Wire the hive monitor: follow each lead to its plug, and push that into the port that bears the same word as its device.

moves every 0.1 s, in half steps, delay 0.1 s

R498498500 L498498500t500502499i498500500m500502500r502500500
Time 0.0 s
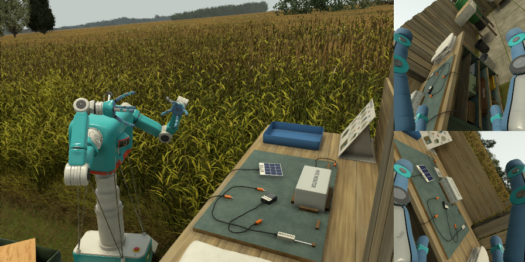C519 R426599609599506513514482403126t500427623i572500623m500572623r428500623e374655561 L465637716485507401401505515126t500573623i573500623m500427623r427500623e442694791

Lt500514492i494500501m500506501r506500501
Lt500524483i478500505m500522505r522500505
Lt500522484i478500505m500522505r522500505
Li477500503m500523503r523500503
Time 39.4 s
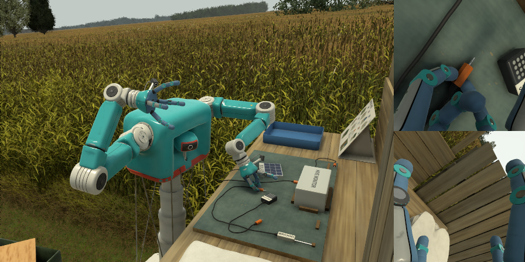C519 R480569513594506468469482407126t500427623i572500623m500572623r428500623e411626495 L568685587550583476576445465067t500598606i512500623m500517579r489500623e583617654

Li495500498r503500498
Li490500496r511500495
Li482500489r518500489
hold
Lr516500490
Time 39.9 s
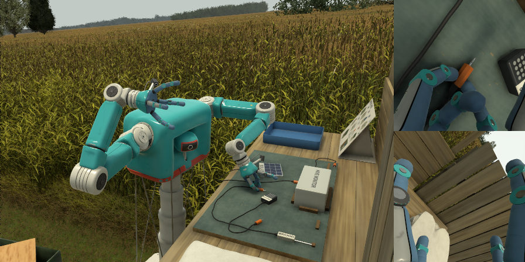C519 R480569513594506468469482407126t500427623i572500623m500572623r428500623e411626495 L568686587550583477576445465067t500598606i511500623m500517579r489500623e583617654

hold
Li483500490
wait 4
L498494502
L498482502
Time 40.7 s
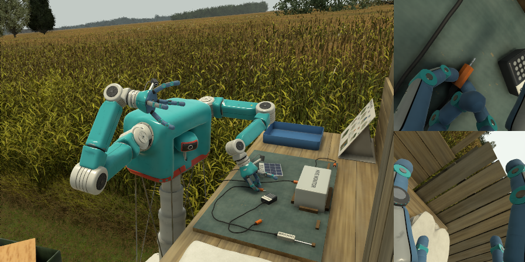C519 R480569513594506468469482407126t500427623i572500623m500572623r428500623e411626495 L568686587550584477576445465067t500598606i510500622m500517579r489500622e583617654

L503458505
L513436510
L531422525e512442544
L549422537502500502500
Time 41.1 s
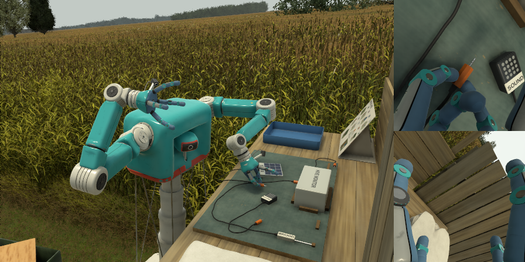C519 R480569513594506468469482407126t500427623i572500623m500572623r428500623e410625495 L569678588549584477576445465067t500598606i510500623m500517579r489500622e583612657

L570440550
L585466557502500502500
L593492554
L594514546
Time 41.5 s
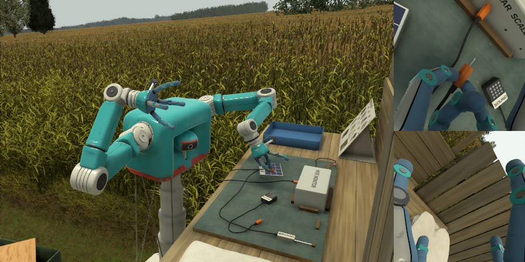C519 R480569513594506468469482407126t500427623i572500623m500572623r428500623e411626495 L586665600548585477577447464067t500598606i510500622m500517579r489500622e588603679

L585530530500502502500e505516551
L572536516e502516527
L554536506500500500500
L538532499
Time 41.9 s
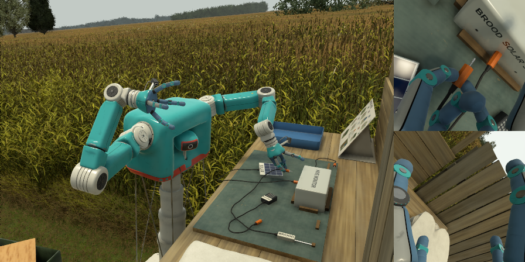C519 R480569513594506468469482407126t500427623i572500623m500572623r428500623e411626495 L603672606547585477577448463067t500598606i510500622m500517579r489500622e589607686

L523522495
L513512496
L505504497
hold
